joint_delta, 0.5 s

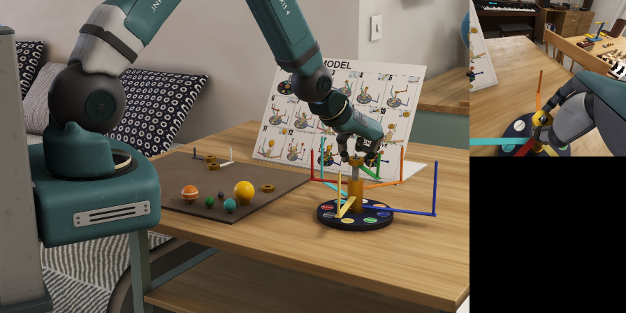R joints -8 34 116 -12 46, 630 116 954, 18 47 -87, 89 -46 -7, 16, tips 15 24 124, 15 65 125, 7 45 62. Torso joints 677. Base. Camera -169 -1032 1372, 40 87 -29, 91 -42 -3

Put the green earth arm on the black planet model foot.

R501518498484500485t502517496i502484495m500500500 B500500500
